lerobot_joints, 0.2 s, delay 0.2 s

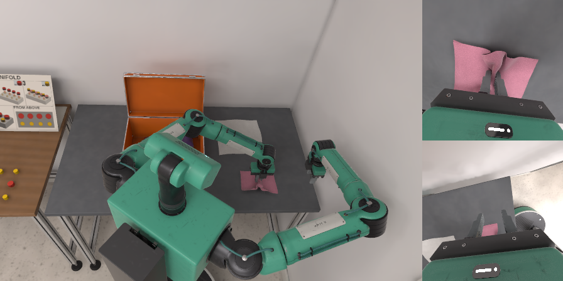R joints 107 41 -121 86 -81 71 -84, 675 -303 166, 5 -7 -100, -82 -57 -1, 42. L joints 82 -1 -108 66 90 -71 104, 616 -93 14, -1 0 -100, 59 -81 0, 10. Torso joints 710. Base. Camera -278 -287 1329, 56 31 -77, 56 -83 8
{"right_j1.pos": 106.6, "right_j2.pos": 40.6, "right_j3.pos": -121.2, "right_j4.pos": 86.0, "right_j5.pos": -80.7, "right_j6.pos": 71.2, "right_j7.pos": -83.6, "right_grip.pos": 38, "left_j1.pos": 81.8, "left_j2.pos": -0.8, "left_j3.pos": -107.7, "left_j4.pos": 66.1, "left_j5.pos": 89.6, "left_j6.pos": -70.7, "left_j7.pos": 104.1, "left_grip.pos": 9, "t1.pos": 710.0, "forward.pos": 0.0, "left.pos": 0.0, "turn_left.pos": 0.0}

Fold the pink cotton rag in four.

{"right_j1.pos": 106.7, "right_j2.pos": 40.7, "right_j3.pos": -121.2, "right_j4.pos": 86.2, "right_j5.pos": -80.7, "right_j6.pos": 71.2, "right_j7.pos": -83.5, "right_grip.pos": 38, "left_j1.pos": 82.2, "left_j2.pos": -0.4, "left_j3.pos": -107.4, "left_j4.pos": 66.9, "left_j5.pos": 89.7, "left_j6.pos": -71.1, "left_j7.pos": 104.4, "left_grip.pos": 18, "t1.pos": 709.8, "forward.pos": -0.1, "left.pos": 0.0, "turn_left.pos": 0.0}
